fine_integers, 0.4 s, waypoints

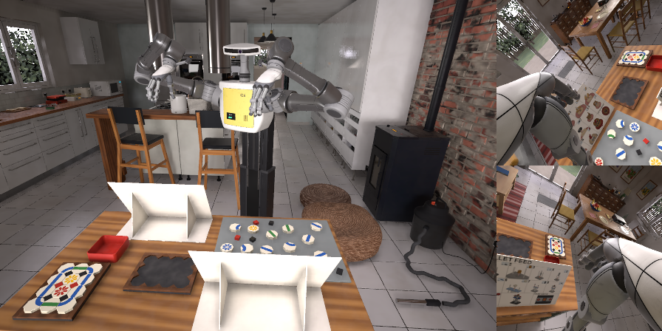R 550 -119 1444, 0 0 -100, 100 0 0, 104, tips 9 -10 133, 25 112 135, 7 113 135, -11 113 131. L 545 399 1439, 0 0 -100, -100 0 0, 104, tips 9 10 133, 25 -112 135, 6 -113 135, -11 -113 131. Base. Camera 1405 885 1609, -79 -50 -37, -54 84 1
55016,-11879,144443,22212,22208,-56,10370,876,-995,13308,2491,11223,13493,654,11267,13535,-1139,11306,13135,54507,39923,143933,22185,-22189,-6,10370,877,991,13309,2490,-11246,13485,648,-11257,13531,-1139,-11326,13128,0,0,0

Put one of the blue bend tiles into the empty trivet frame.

55014,-11897,144421,22214,22217,-57,10370,876,-993,13309,2491,11221,13493,654,11266,13535,-1140,11305,13136,54543,39851,143955,22188,-22194,-12,10370,877,990,13309,2491,-11246,13485,649,-11257,13531,-1139,-11326,13128,7051,18,-2210
